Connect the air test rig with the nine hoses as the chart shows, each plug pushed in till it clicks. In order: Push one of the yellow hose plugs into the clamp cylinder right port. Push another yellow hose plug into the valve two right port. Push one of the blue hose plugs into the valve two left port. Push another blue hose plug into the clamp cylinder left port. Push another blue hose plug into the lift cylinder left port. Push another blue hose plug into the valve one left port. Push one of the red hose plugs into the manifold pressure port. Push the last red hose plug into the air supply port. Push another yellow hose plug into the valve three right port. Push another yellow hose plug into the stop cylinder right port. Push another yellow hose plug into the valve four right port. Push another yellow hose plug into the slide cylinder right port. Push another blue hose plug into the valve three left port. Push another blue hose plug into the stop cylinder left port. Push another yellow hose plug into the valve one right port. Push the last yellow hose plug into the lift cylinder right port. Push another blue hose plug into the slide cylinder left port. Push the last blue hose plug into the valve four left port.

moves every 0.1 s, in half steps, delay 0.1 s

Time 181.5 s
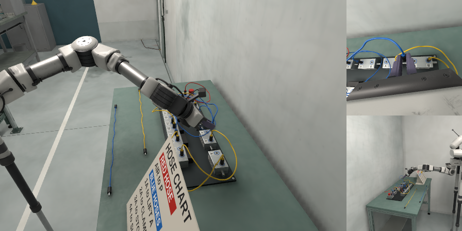C533 R535623422572564527534500406012e422563457

R516572482504490489500e529552465
R506556496
R499532504
hold
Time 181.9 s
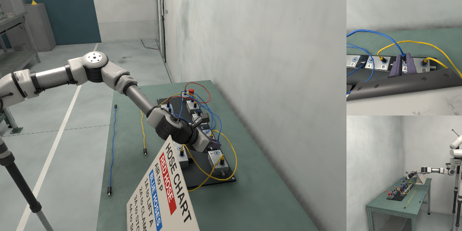C533 R540638416575557534541499409012e429574449

R499502502
hold
hold
hold
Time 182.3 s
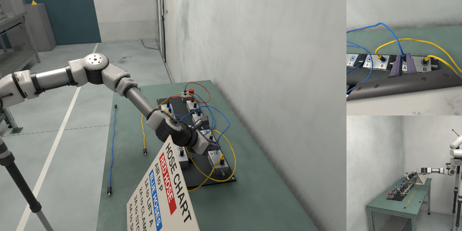C533 R539640416575557534541500409012e429575449

hold
hold
hold
hold
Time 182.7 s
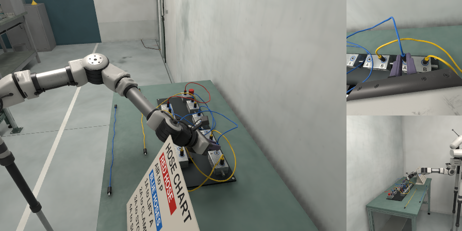C533 R539640417575557534541500409012e429575449

hold
hold
hold
hold
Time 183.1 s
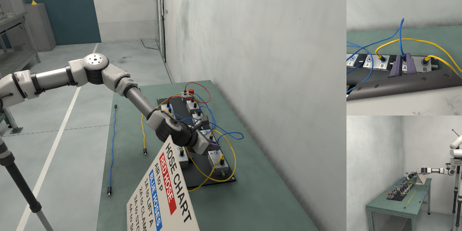C533 R539640417575557534541500409012e429575449

hold
hold
hold
hold
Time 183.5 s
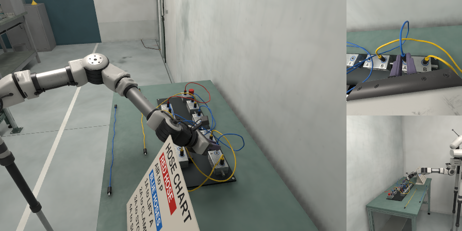C533 R539640417575557534541500409012e429575449

hold
hold
R501504503
R503510503
R503514503
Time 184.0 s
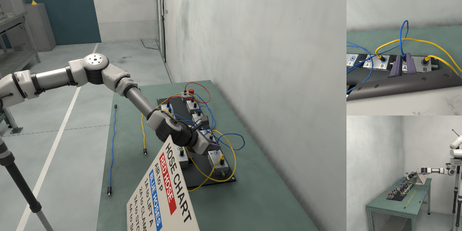C533 R539640417575557534541500409012e429575449

R502512501
R500512500
R498512499
R500512500
